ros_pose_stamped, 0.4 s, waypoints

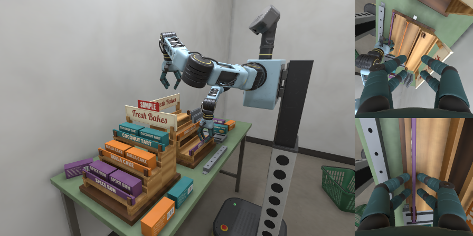R 309 121 73, 8 0 -100, 100 1 8, 13, tips 19 -15 131, 19 14 130, -19 14 130, -19 -14 130. L 443 280 408, 9 -22 -97, 93 38 0, 28, tips 19 22 131, 19 -22 131, -19 -22 131, -19 22 131. Base. Camera -95 1050 532, 52 -80 -31, -84 -55 0
right_pose: {position: {x: 0.3090, y: 0.1210, z: 0.0732}, orientation: {x: 0.705, y: 0.709, z: 0.029, w: 0.026}}
right_gripper: {position: 0.0130}
right_thumb: {thumb_x: 0.0188, thumb_y: -0.0149, thumb_z: 0.1306}
right_index: {index_x: 0.0186, index_y: 0.0142, index_z: 0.1304}
right_middle: {middle_x: -0.0186, middle_y: 0.0141, middle_z: 0.1303}
right_ring: {ring_x: -0.0186, ring_y: -0.0140, ring_z: 0.1301}
left_pose: {position: {x: 0.4434, y: 0.2802, z: 0.4078}, orientation: {x: 0.555, y: 0.823, z: -0.068, w: 0.101}}
left_gripper: {position: 0.0277}
left_thumb: {thumb_x: 0.0185, thumb_y: 0.0220, thumb_z: 0.1311}
left_index: {index_x: 0.0186, index_y: -0.0218, index_z: 0.1314}
left_middle: {middle_x: -0.0186, middle_y: -0.0221, middle_z: 0.1309}
left_ring: {ring_x: -0.0186, ring_y: 0.0221, ring_z: 0.1308}
base: {forward: 0.0000, left: 0.0000, turn_left: 0.000}

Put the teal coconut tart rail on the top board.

right_pose: {position: {x: 0.3108, y: 0.1119, z: 0.1193}, orientation: {x: 0.731, y: 0.681, z: 0.028, w: 0.023}}
right_gripper: {position: 0.0554}
right_thumb: {thumb_x: 0.0188, thumb_y: -0.0370, thumb_z: 0.1307}
right_index: {index_x: 0.0186, index_y: 0.0370, index_z: 0.1305}
right_middle: {middle_x: -0.0186, middle_y: 0.0372, middle_z: 0.1308}
right_ring: {ring_x: -0.0186, ring_y: -0.0368, ring_z: 0.1305}
left_pose: {position: {x: 0.4437, y: 0.2804, z: 0.4076}, orientation: {x: 0.554, y: 0.823, z: -0.068, w: 0.101}}
left_gripper: {position: 0.0271}
left_thumb: {thumb_x: 0.0185, thumb_y: 0.0216, thumb_z: 0.1307}
left_index: {index_x: 0.0186, index_y: -0.0217, index_z: 0.1314}
left_middle: {middle_x: -0.0186, middle_y: -0.0215, middle_z: 0.1310}
left_ring: {ring_x: -0.0186, ring_y: 0.0218, ring_z: 0.1307}
base: {forward: 0.0001, left: 0.0001, turn_left: 0.000}
